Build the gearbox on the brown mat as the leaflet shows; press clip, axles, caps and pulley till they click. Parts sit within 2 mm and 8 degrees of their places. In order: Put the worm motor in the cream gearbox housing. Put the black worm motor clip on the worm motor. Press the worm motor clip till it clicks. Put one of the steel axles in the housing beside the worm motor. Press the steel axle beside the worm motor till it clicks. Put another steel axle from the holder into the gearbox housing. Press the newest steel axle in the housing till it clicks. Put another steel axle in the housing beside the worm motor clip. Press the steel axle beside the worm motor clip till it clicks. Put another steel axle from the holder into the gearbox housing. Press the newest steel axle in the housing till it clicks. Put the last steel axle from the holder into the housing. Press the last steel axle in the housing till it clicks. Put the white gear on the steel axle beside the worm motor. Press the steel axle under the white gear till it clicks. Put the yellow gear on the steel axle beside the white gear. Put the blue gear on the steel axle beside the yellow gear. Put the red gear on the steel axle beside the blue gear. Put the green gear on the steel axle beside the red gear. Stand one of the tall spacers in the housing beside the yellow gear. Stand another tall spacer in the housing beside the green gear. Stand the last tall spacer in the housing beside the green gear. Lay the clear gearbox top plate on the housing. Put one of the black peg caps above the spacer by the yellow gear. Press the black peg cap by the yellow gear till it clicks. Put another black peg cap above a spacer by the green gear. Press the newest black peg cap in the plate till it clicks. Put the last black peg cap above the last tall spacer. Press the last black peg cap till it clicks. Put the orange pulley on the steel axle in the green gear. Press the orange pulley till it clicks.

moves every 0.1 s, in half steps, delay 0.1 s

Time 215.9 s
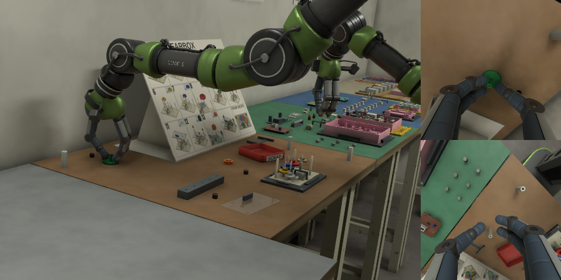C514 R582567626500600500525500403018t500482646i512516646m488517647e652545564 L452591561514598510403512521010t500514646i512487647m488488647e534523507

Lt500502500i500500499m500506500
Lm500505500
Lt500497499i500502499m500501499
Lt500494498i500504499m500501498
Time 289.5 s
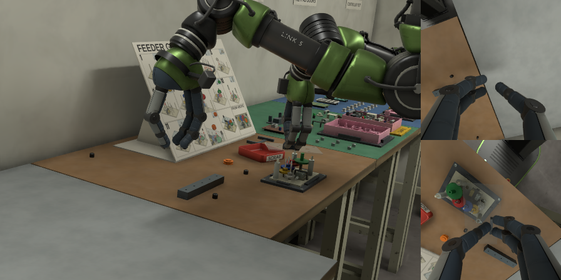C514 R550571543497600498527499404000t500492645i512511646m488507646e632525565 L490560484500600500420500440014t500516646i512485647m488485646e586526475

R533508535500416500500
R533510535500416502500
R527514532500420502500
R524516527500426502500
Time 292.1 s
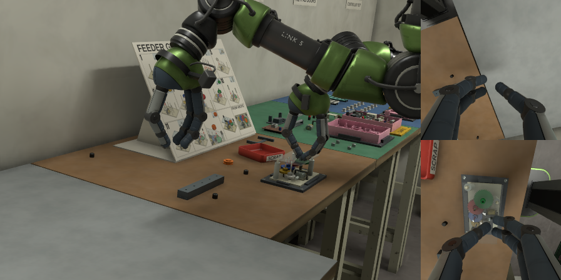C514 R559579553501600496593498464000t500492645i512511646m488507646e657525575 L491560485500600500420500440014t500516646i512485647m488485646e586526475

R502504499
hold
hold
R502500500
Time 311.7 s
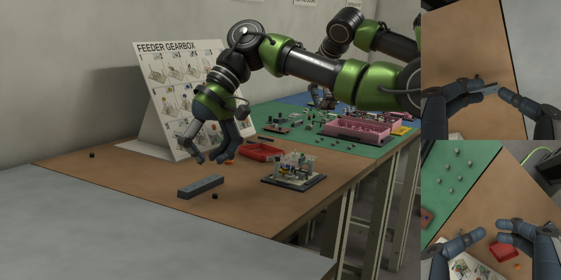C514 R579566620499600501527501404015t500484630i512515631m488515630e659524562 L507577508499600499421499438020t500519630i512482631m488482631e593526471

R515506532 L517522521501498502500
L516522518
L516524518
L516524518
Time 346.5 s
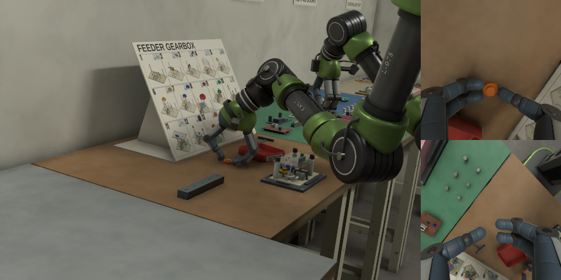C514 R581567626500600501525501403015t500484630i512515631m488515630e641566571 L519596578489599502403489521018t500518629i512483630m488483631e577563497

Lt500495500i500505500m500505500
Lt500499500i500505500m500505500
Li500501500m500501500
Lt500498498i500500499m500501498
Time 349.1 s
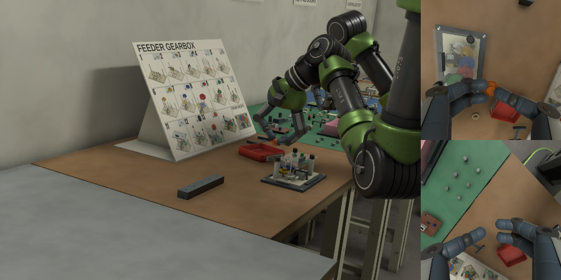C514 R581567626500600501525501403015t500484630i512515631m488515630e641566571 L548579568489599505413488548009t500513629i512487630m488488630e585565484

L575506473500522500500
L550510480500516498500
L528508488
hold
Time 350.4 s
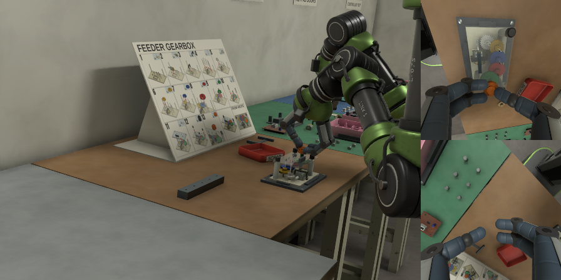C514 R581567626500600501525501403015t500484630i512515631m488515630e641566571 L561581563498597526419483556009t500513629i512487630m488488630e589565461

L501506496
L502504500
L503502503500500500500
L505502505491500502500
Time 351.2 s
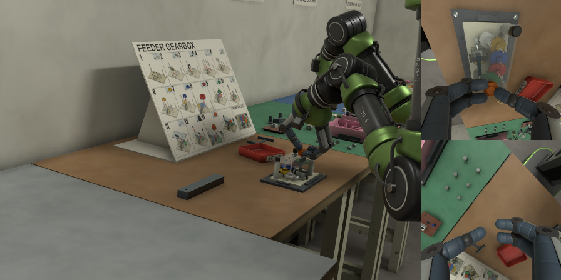C514 R581567626500600501525501403015t500484630i512515631m488515630e641566571 L561582564499596529419482556009t500513629i512487630m488488630e590564459

L504498501461500515500
L504500501472500512500
L502498499
hold
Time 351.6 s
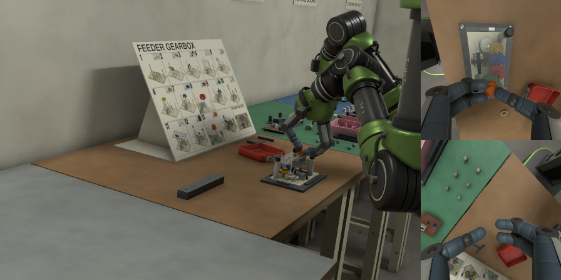C514 R581567626500600501525501403015t500484630i512515631m488515630e641566571 L561582564491599508420488559009t500513629i512487630m488488630e587566471

hold
hold
hold
Li500502499m500502499
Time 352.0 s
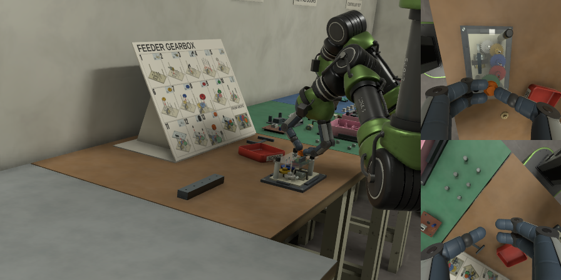C514 R581567626500600501525501403015t500484630i512515631m488515630e641566571 L561582564490599506420488559009t500513629i512487630m488488630e587566472

Lt500500499i500499500m500499500
Lt500504500i500496500m500496500
Lt500505501i500495501m500494501
Lt500506501i500496500
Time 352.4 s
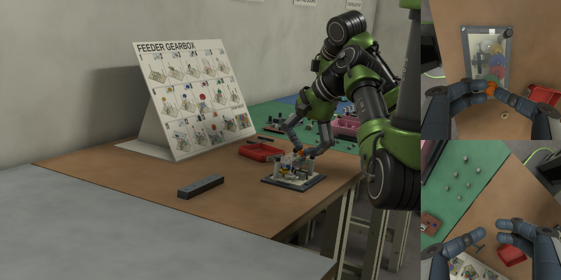C514 R581567626500600501525501403015t500484630i512515631m488515630e641566571 L561582564490599506420488559010t500514628i512487630m488487630e587566472

Lt500504501
L500498498t500501500m500499500
L502494499501500502500
L505492495503500503500
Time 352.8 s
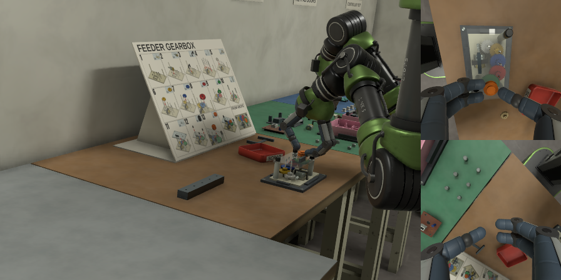C514 R581567626500600501525501403015t500484630i512515631m488515630e641566571 L561582564490599506420488559020t500519629i512483630m488483631e587566472

L510490492507500506500
L516492487507500506500
L518496486508500508500
L516500487507500506500
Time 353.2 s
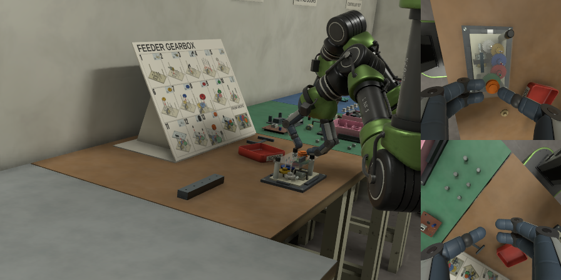C514 R581567626500600501525501403015t500484630i512515631m488515630e641566571 L562581563487599509421485559019t500519629i512483630m488483631e587566470

L511502490505500505500
L507502496
L505504497
L502510499
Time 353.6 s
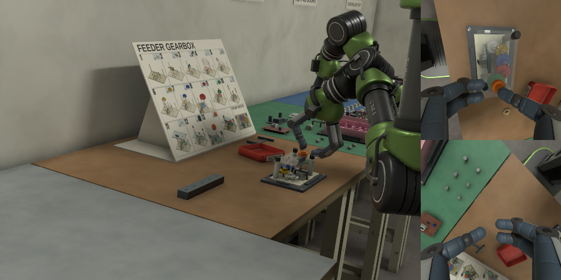C514 R581567626500600501525501403015t500484630i512515631m488515630e641566571 L564581561484598512421480558019t500519629i512483630m488483631e587565466

L501520496
L501528496
L501538494
L501540494t500501502
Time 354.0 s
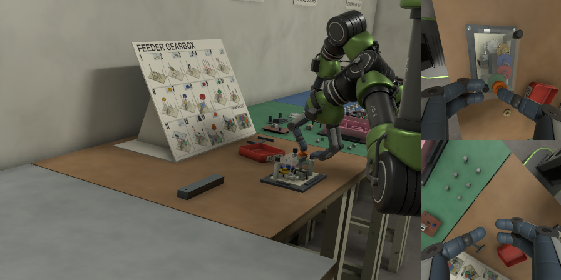C514 R581567626500600501525501403015t500484630i512515631m488515630e641566571 L564583562484598513421479558018t500518627i512483630m488483631e587565465

Lt500501504
L502534492
Lt500502507
Lt500502508
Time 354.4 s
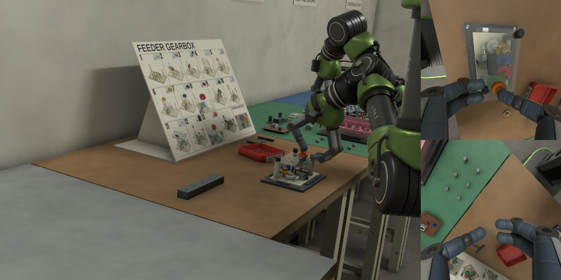C514 R582567625500600501525501403015t500484630i512515631m488515630e642566571 L564584562482597514422478558018t500518625i512483630m488483631e587565464

Lt500502509
Lt500506509i500496501m500496500
L501528494t500518509i500488501m500488500
L501520494t500522508i500487500m500488500
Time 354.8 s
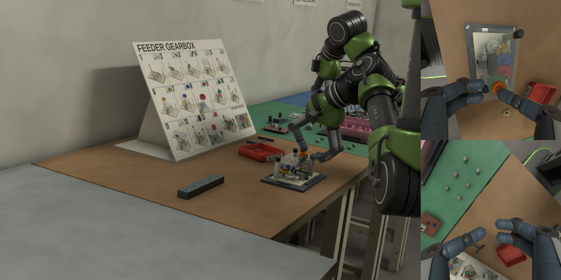C514 R582567625500600501525501403015t500484630i512515631m488515630e641566571 L564583562482597514422477558020t500518627i512481631m488481631e587565464

L499512496t500523508
L498502500t500520506
L498490501t500511502m500498500
L500474502t500501499
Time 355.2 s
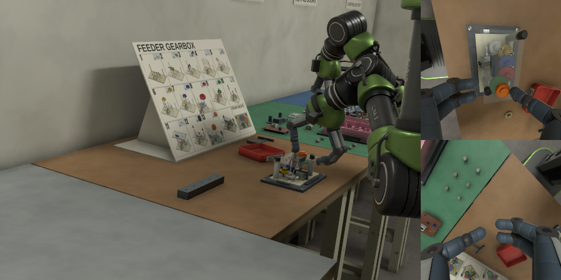C514 R581567626500600501525501403015t500484630i512515631m488515630e641566571 L564584561483598512421479558054t500541634i512470630m488470631e587565464

L502464499t500492496
L502454499t500490496
L489456493500496500500t500492497
L472464489499488498500
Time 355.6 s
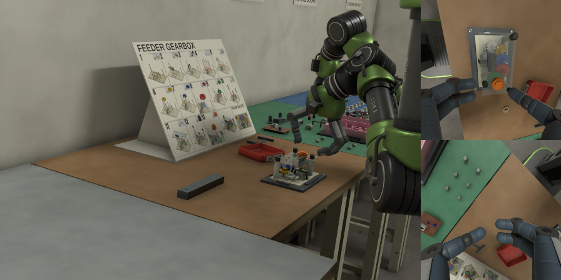C514 R581567626500600501525501403015t500484630i512515631m488515630e641566571 L564578561484598512421480558048t500534630i512469630m488470631e587566467

L446470476497478495500
L424466465496470493500
L409460451494464492500
L402456438494462490500
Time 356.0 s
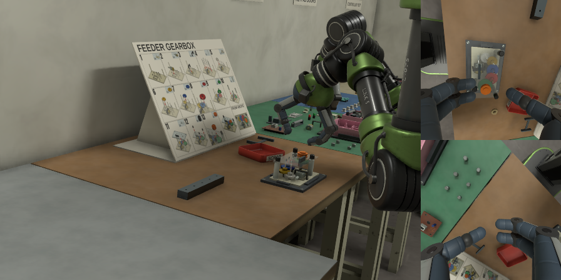C514 R581567626500600501525501403015t500484630i512515631m488515630e641566571 L555572557486599508414484548045t500532630i512469630m488470631e587566471

L402454428495460488500
L404454421495460488500
L412452414495460488500
L417452409495460488500
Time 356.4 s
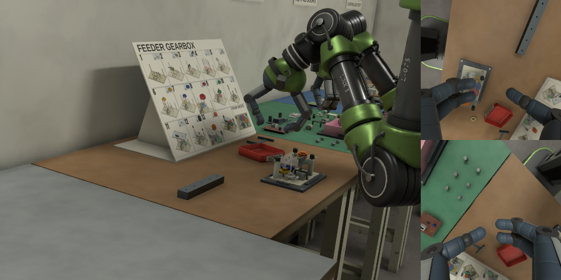C514 R581567626500600501525501403015t500484630i512515631m488515630e641566571 L539565545492600503404492528045t500532630i512469630m488470631e586566477

L430456410498464491500
L443460416500468494500
L461470435499478496500
L476480457497484495500
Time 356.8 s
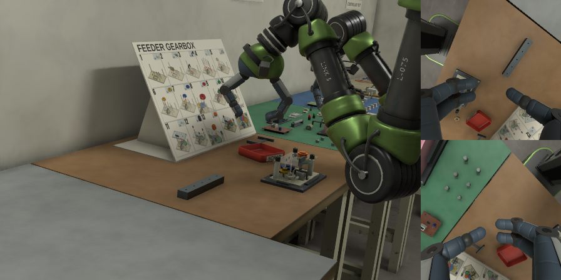C514 R581567626500600501525501403015t500484630i512515631m488515630e641566571 L527558531498600501400498508045t500532630i512469630m488470631e582566482

L489490479497492495500
L496496491
hold
hold
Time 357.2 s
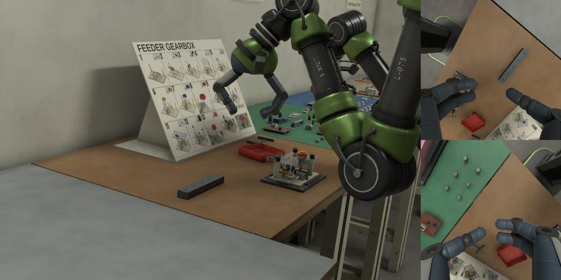C514 R581567626500600501525501403015t500484630i512515631m488515630e641566571 L525556527500600500400500503045t500532630i512469630m488470631e579565484

Lt500501500i500499500m500498500
Lt500510511i500490511m500490511
Lt500518516i500486515m500486515
Lt500523513i500480513m500480513
Lt500525507i500476507m500476507
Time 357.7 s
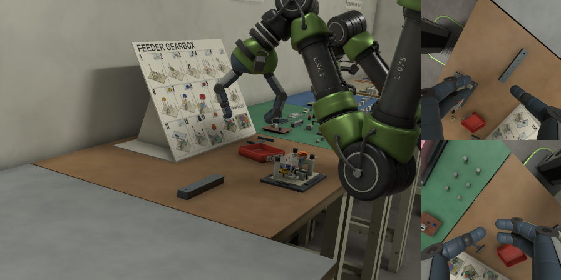C514 R581567626500600501525501403015t500484630i512515631m488515630e641566571 L525556527500600500400500503070t500545642i512457642m488458643e579565484

Lt500518501i500480502m500480502
Lt500510500
Li500495500
hold
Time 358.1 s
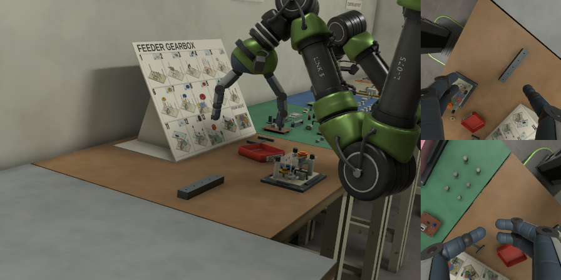C514 R581567626500600501525501403015t500484630i512515631m488515630e641566571 L525556527500600500400500503113t500566645i512436646m488436647e579565484

hold
hold
hold
hold
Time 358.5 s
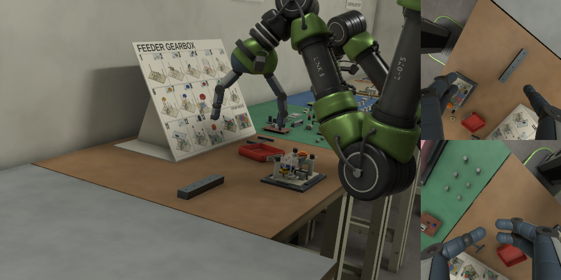C514 R581567626500600501525501403015t500484630i512515631m488515630e641566571 L525556527500600500400500503114t500566645i512435647m488435647e579565484

hold
hold
hold
hold
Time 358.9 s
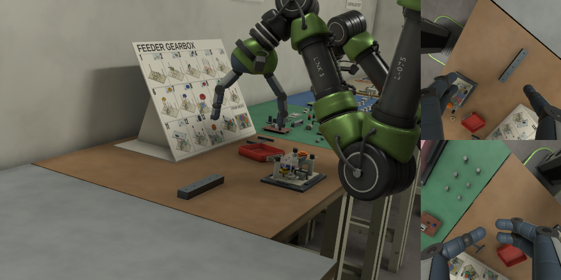C514 R581567626500600501525501403015t500484630i512515631m488515630e641566571 L525556527500600500400500503114t500566645i512435647m488435647e579565484

done
